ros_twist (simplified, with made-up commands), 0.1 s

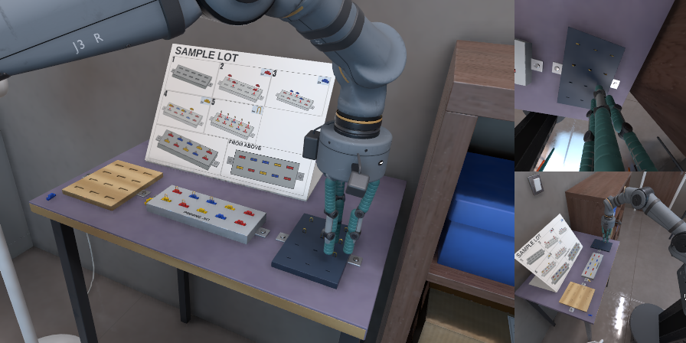R 612 -338 46, 0 0 -100, 87 -49 0, 22. Base. Camera 84 -426 441, 81 36 -46, 43 -90 4

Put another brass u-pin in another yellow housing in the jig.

twist: {linear: {x: 0.013, y: 0.004, z: -0.040}, angular: {x: 0.00, y: 0.00, z: 0.00}}
gripper: {position: 0.012}
cmd_vel: {linear: {x: 0.000, y: 0.000}, angular: {z: 0.00}}
